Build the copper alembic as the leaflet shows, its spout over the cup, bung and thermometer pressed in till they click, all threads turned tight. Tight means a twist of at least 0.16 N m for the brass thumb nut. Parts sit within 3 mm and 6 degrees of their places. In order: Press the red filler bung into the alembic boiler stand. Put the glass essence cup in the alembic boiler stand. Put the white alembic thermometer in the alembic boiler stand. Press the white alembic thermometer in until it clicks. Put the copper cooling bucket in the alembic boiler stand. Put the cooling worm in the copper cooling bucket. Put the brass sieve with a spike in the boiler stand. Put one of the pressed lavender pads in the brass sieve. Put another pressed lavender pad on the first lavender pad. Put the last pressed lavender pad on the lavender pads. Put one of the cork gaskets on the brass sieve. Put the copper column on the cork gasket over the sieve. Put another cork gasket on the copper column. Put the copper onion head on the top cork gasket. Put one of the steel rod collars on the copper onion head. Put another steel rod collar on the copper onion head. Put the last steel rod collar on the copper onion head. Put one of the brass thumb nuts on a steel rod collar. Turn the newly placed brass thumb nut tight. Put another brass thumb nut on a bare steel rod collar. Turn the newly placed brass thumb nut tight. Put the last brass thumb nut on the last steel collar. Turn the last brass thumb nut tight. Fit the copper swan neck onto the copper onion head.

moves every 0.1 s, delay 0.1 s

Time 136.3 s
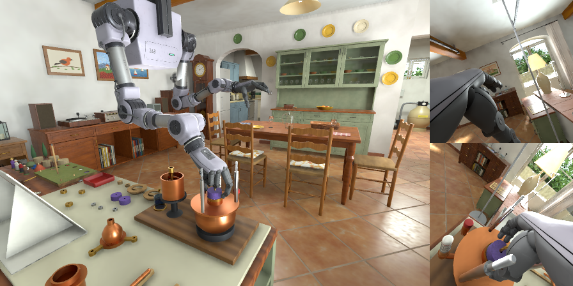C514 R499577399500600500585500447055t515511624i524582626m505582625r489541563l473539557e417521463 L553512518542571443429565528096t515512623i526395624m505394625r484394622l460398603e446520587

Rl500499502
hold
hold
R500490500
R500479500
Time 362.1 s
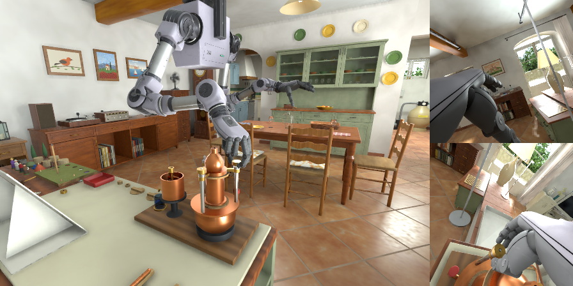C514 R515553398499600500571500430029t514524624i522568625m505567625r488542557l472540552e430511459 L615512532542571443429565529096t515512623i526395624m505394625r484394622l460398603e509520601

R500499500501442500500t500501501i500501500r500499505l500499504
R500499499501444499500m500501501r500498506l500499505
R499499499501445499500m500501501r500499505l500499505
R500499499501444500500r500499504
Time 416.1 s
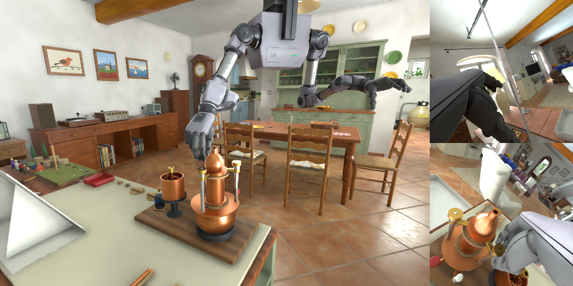C514 R491553413501600500443501418022t515526625i522563626m505563626r489540566l473538559e505513514 L675512468490571430469565570096t515512623i526395624m505394625r484394622l460398603e647520591

R500501500500560500500t502519495i500494497m500493496r500500497
R500500500500560501500t503519495i499492498m500491496l500500497
R500500500501560501500i499492498r500500497
R500500500501560501500t502515496i499493498m500492497l500500498
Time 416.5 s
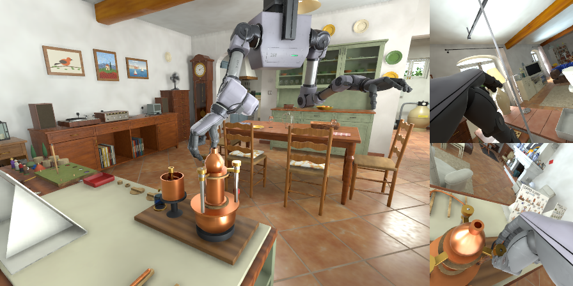C514 R491553413501600499401501488020t515529624i522564625m505564625r489540563l473538557e521509496 L675512468491571430469565570096t515512623i526395624m505394625r484394622l460398603e647520591

R500500500501558500500t500506499i500497499m500497499r500500499l500500501
R500500500500553500500t499499500i500500499m500500499r500500502
R500499500m500500499
R501499500501491500500t500499500i500501500m500500499
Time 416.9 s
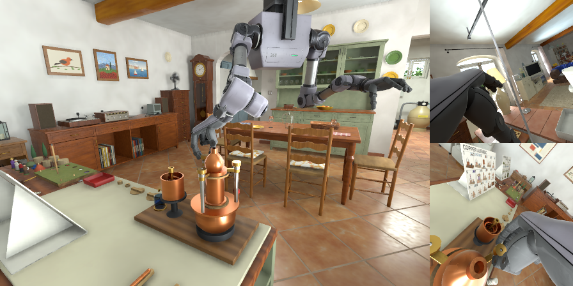C514 R491553413500600499420501561022t514528625i522565625m505566626r489540563l473538557e527494477 L675512468490571430469565570096t515512623i526395624m505394625r484394622l460398603e647520591

R501500501501460500500t500499500m500499500
R501501501500447500500t500497500i500502500m500501500
R500500500500443500500t500497500i500503500m500503500
R499500500500441500500m500503500
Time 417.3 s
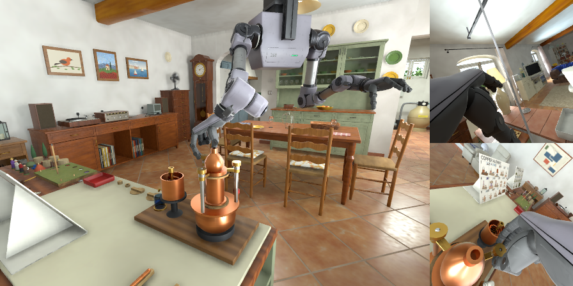C514 R491553413500600500400500510026t514526624i522567625m505567626r489540564l473538557e522509495 L675512468490571430469565570096t515512623i526395624m505394625r484394622l460398603e648520591

R500500501499442500500m500503500
R499500500499441500500t501500500m500501500r500500501l500500501
R500500500500442500500t501504500i500498500m500497500r500500502l500500502
R500500500500442499500t501506500i500495500m500495500r500500502
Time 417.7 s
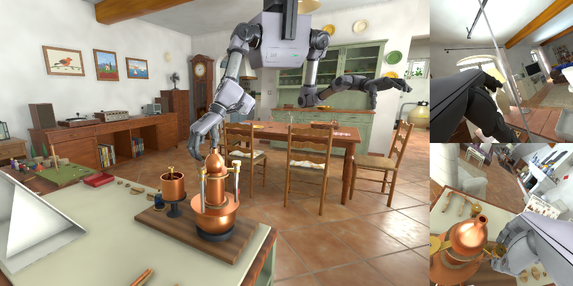C514 R491553413500600500426500432029t514525624i522569625m505570625r489540564l473538558e506513513 L675512468490571430469565570096t515512623i526395624m505394625r484394622l460398603e648520591

R500500500499448499500m500495500
R499499500499470499500t500500499i500495500m500495500
Rt500501500i500499500m500499500
Rt500508498i500497499m500497499r500500499l500500499
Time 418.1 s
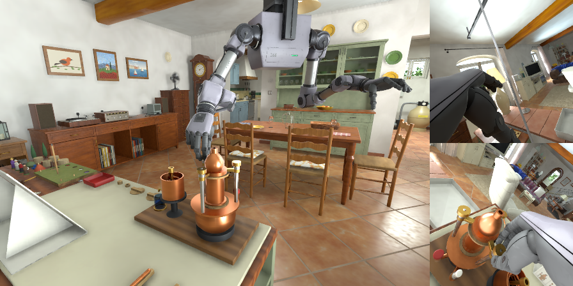C514 R492553413499600500476500403022t515527624i522564626m505564626r489540566l473538559e493509519 L675512468490571430469565570096t515512623i526395624m505394625r484394622l460398603e648520591

R499500500500500499500t501515496i500495498m500495497r500500497l500500497
hold
Ri500494498m500494497r500500497
R500499499500507500500t500513497r500500497l500500498
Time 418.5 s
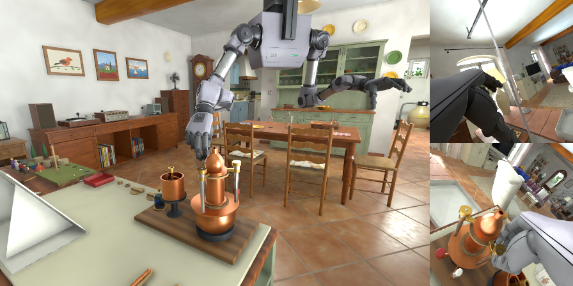C514 R492553413500600500477500403020t515529624i522564625m505564625r489540563l473538557e493508519 L675512468490571430469565570096t515512623i526395624m505394625r484394622l460398603e648520591

R499499499500528500500t500514497l500500498
R499500499500548500500t501515496m500493498r500500497l500500498
R499500499500557501500t502516495i499493498l500501498
R499500499500560501500t502518494m500492497r500501497l500501498
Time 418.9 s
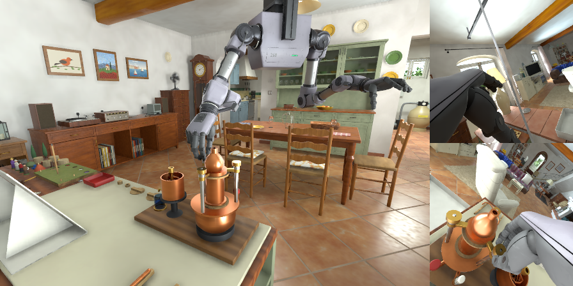C514 R492553413501600500445501417019t514529625i522563625m505564625r489540560l473538555e502512516 L675512468491571430469565570096t515512623i526395624m505394625r484394622l460398603e647520591

R499500499500559501500l500501498
R499500499501558501500r500501498l500501498
R499499500501559501500r500501499
R499499500501558501500t502512497i500495499m500495498
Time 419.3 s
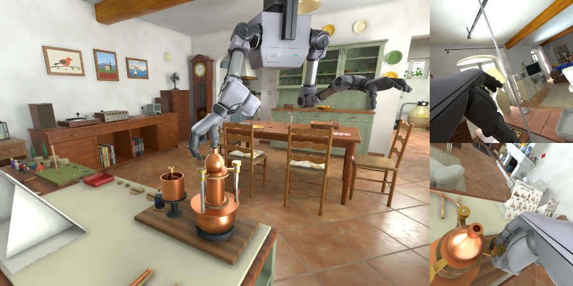C514 R491553413501600499400501496019t514530624i522563625m505564625r488541557l472539552e523508493 L675512468491571430469565570096t515512623i526395624m505394625r484394622l460398603e647520591

R500499500501556500500t501503500i500499500m500499500l500500501
R500499501501548500500t500499500i500501500m500501500r500499501l500499501
R500499501501514500500
R501500500501476500500t501499500i500501500
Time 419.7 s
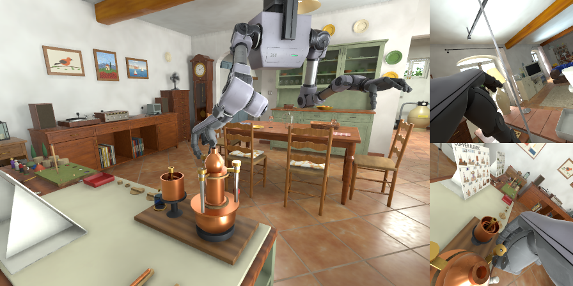C514 R491553412500600499422500563022t514528625i522565625m505566626r488541557l473539552e527494477 L675512468490571430469565570096t515512623i526395624m505394625r484394622l460398603e647520591

R501502502500452500500i500501500m500500499
R501501501500443500500t500496500i500504500m500503500
R500500500500442500500m500503500
R500500500500442500500r500500502l500500501
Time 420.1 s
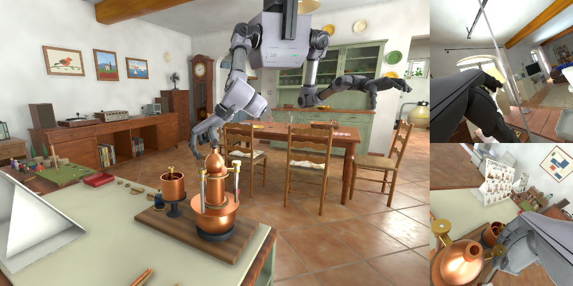C514 R491553413500600500401500512025t515527625i522567625m505567625r488541557l473539552e523507492 L675512468490571430469565570096t515512623i526395624m505394625r484394622l460398603e648520591

R499500501499441500500r500499505l500499504
R500500501499440500500t501502500r500499508l500499507
R500499500499439499500t501505500i500497500m500496500
R500499500499441499500t501506500i500496500m500495500
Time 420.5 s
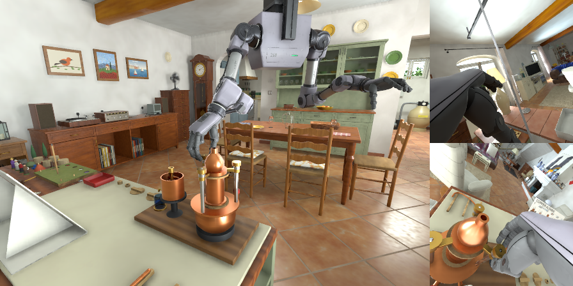C514 R491553413500600500432500427029t515525624i522569625m505569625r489540564l473537558e504512514 L675512468490571430469565570096t515512623i526395624m505394625r484394622l460398603e648520591

R500499500499470499500t500505500i500496500m500495500
R500499500499515500500t500500499i500496500m500495500
R502500498500547499500t500500499i500501500m500495500
R501500498500558500500t500502500i500500499m500499500
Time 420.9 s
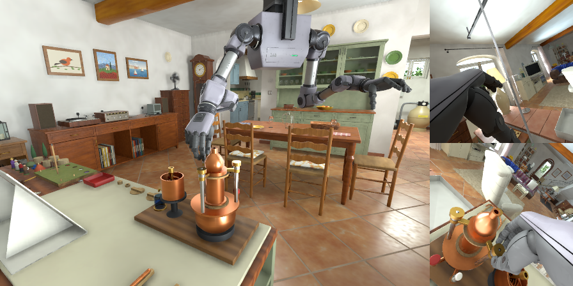C514 R491553413500600500446500416022t515527624i522565625m505563626r489540566l473538560e504513514 L675512468490571430469565570096t515512623i526395624m505394625r484394622l460398603e647520591

R499500499500559500500t501509498i500497499m500497498r500500499l500500499
R500500500500559501500t502516496i499493499m500494497r500500497l500500497
R500500500500560501500t502520494i499492498m500492496
R500499499501559501500t502517495r500500497
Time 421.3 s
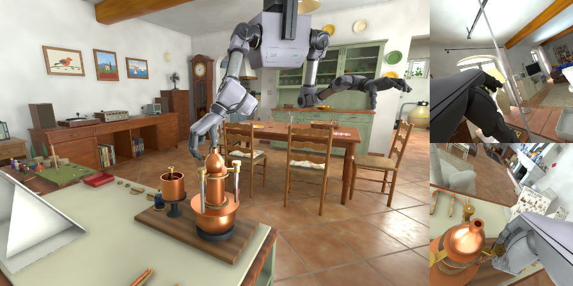C514 R491553413501600499401501484020t514529624i522564625m505563625r489540564l473538558e521510497 L675512468491571430469565570096t515512623i526395624m505394625r484394622l460398603e647520591

R500499499501558500500t501508498i500497499m500496498r500501500
R500499499501555500500t501499500i500501500m500500501r500500502l500500502
R500499500501537501500m500501500
R500499500500498501500t501498500i500501500
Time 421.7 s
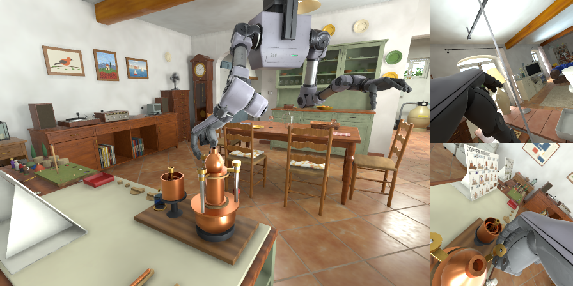C514 R491553413500600500419500558022t513528624i522565625m505565626r489540564l473538558e527494477 L675512468490571430469565570096t515512623i526395624m505394625r484394622l460398603e647520591

R501500501500466500500i500501500m500500499
R501501502500448500500t500498500i500502500m500500499
R500500500500444500500t500497500i500503500m500502500
R500500500500442500500t500498500
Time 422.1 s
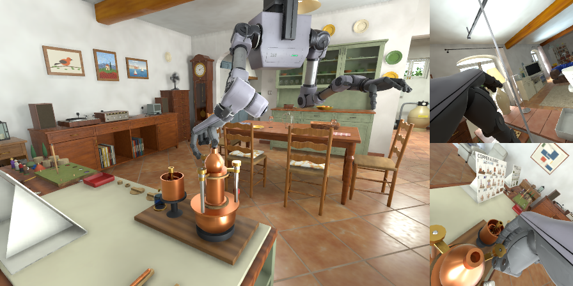C514 R491553413500600500401500514025t514526624i522566625m505566625r489540565l473538559e522508494 L675512468490571430469565570096t515512623i526395624m505394625r484394622l460398603e648520591

R500501501500441500500i500501500m500502500
R500500500500441500500t501500500i500501500m500502500r500500501
R500500500499441500500t501501500i500500501m500498500l500500501
R500499500499442499500t501504500i500497500m500495500r500500501
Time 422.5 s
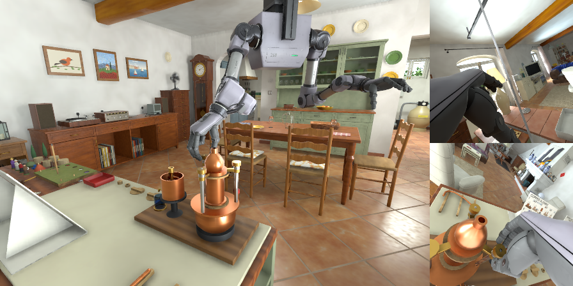C514 R491553413499600501424500435029t514525624i522568625m505569625r489540565l473538559e507513513 L675512468490571430469565570096t515512623i526395624m505394625r484394622l460398603e648520591

R499499500500446499500i500496500
R499499500499464499500t500504501i499494500m500495500
Rt500499500m500501500
Rt500501500i500499500m500499500
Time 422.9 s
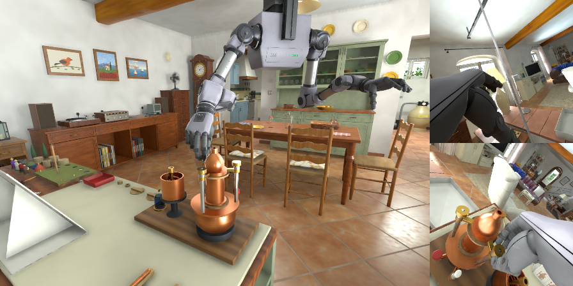C514 R491553413499600499476499403022t515527625i522565626m505564626r489540566l473538560e493508519 L675512468490571430469565570096t515512623i526395624m505394625r484394622l460398603e648520591

R500500499500500499500t500507498i500497499m500496498l500500499
Rt501514496i500495498m500492497r500500497l500500497
Ri500494498m500494498
R499500500500504500500t501513497m500494498r500500497
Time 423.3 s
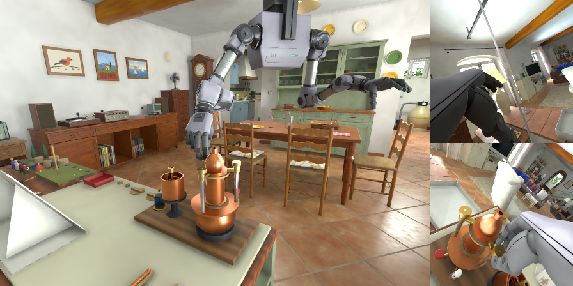C514 R492553413500600499477500403021t515528624i522564625m505563625r489540565l473538558e493508519 L675512468490571430469565570096t515512623i526395624m505394625r484394622l460398603e648520591

R499501500501523500500r500500497l500500498
R499501500501545500500l500500498
R500501500501557500500t501513497m500494498r500500497l500500498
R500501500501560500500t501515496i499493498m500493497r500501497l500500498
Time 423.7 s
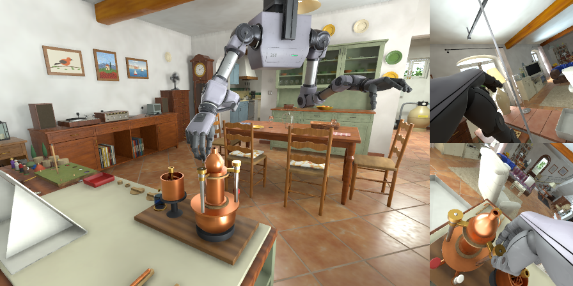C514 R491553413501600500439501421020t515528624i522563625m505563625r489540561l473538555e506513513 L675512468491571430469565570096t515512623i526395624m505394625r484394622l460398603e647520591

R500501500501559501500t501517495m500492497l500501498
R500501501501559501500i499492498r500501498l500501498
R500501501501558501500r500501498l500501498
R500501501501558501500t501513497i500494499m500493498
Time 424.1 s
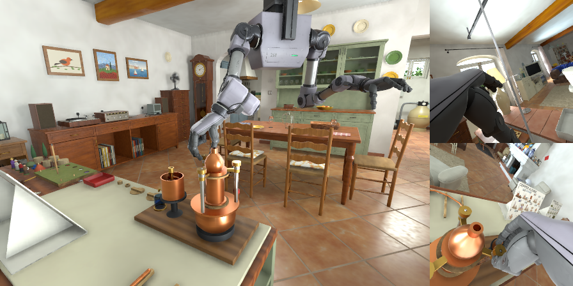C514 R491553413501600499400501494020t515528624i522563625m505563625r488541558l473539553e522508494 L675512468491571430469565570096t515512623i526395624m505394625r484394622l460398603e647520591

R500501501501556500500t500504499i500498499m500498499r500500501l500500501
R501500501501552500500t500499500i500501500m500501500
R501500501501519500500
R501500500500479500500t501499500i500501500
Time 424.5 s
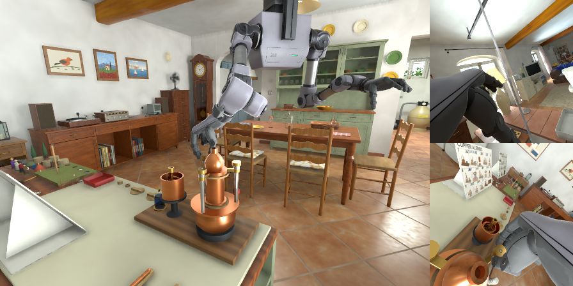C514 R491553413500600499419501559022t514527624i522564625m505564625r488541558l473539553e527495478 L675512468490571430469565570096t515512623i526395624m505394625r484394622l460398603e647520591

R501503502500454500500m500500499
R501501501500445500500t500497500i500503500m500502500
R500500500500442500500t500497500i500504500m500503500
R500500500499441500500t500498500
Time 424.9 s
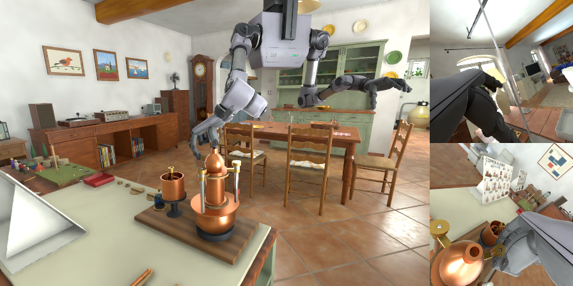C514 R491553413500600500400500504026t515525624i522567625m505566625r488541558l473539553e521509496 L675512468490571430469565570096t515512623i526395624m505394625r484394622l460398603e648520591

R500500500499440500500m500502500r500499503l500499502
R500499500499440500500m500502500r500499505l500499504
R500499500499440500500t500504500i500496500m500496500r500499507l500499506
R500499500500440499500t500505500i500495500m500495500
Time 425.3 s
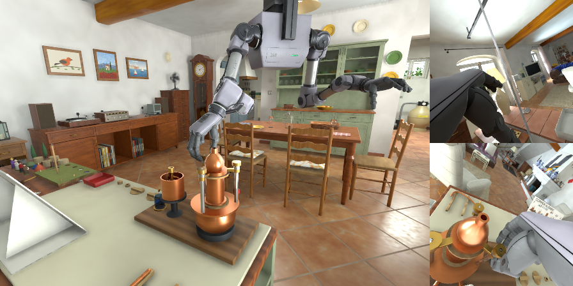C514 R491553413500600501431500428030t515524624i522569625m505569625r489540562l473538556e504513514 L675512468490571430469565570096t515512623i526395624m505394625r484394622l460398603e648520591

R500499500499467499500i499495500m500495500
R499498499499511499500t500504500i499494500m500495500
R501500499499545499500t500503499i500498499m500498499
R501500499500556500500t501510497i500495498m500496498r500500498l500500498
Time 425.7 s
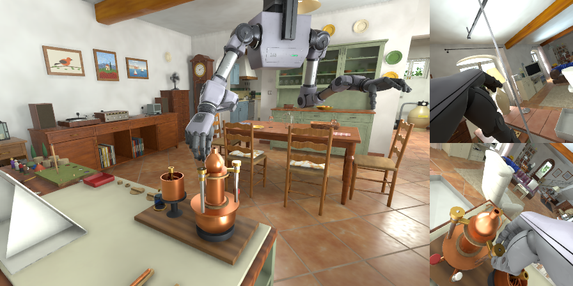C514 R491553413500600501455501411022t515527625i522565626m505563626r489540566l473537560e499511517 L675512468490571430469565570096t515512623i526395624m505394625r484394622l460398603e648520591

R500500500500558500500t503516495i499493497m500494496r500500497
R500499499500560501500t503517495i499492498m500493497l500500497
R500499499500560501500m500492497r500500497
R500499499501559501500i499491498r500500497l500500498
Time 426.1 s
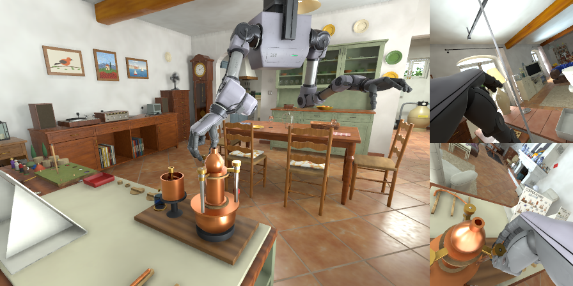C514 R491553413501600500402501482019t515529624i522564625m505563625r489540563l473537557e521510497 L675512468491571430469565570096t515512623i526395624m505394625r484394622l460398603e647520591

R499499499501557500500t501508498i500496499m500496499r500500499
R500499499501554500500t500499500i500501500m500500499r500500502l500500501
R500499500500540501500m500501500
R500499500500503501500i500501500
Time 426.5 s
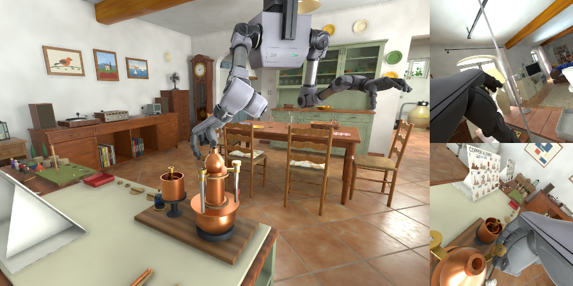C514 R491553413501600499418501557022t514528624i522565626m505564625r489540562l473537556e527495478 L675512468490571430469565570096t515512623i526395624m505394625r484394622l460398603e647520591

R500500500500469500500t501499500i500501500m500500499
R500501501501449500500m500500499
R500500500500443500500t500497500i500502500m500502500
R500499500500442500500t500498500m500502500
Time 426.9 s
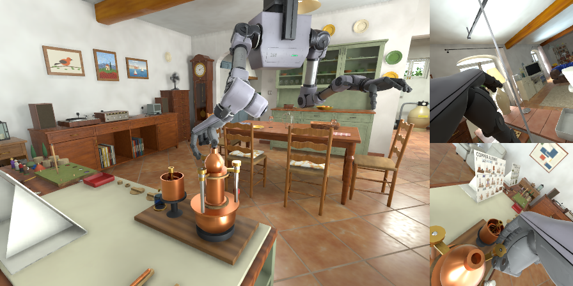C514 R491553413500600500401500516024t515527624i522567626m505566625r489540563l473537557e523508493 L675512468490571430469565570096t515512623i526395624m505394625r484394622l460398603e648520591

R500500501500441500500i500502500
R499500501499441500500m500502500r500500501l500500501
R499500500499441499500t500501501i500498500m500500501r500500503l500500502
R500500500500441499500t500504501i499494500m500496501l500500502
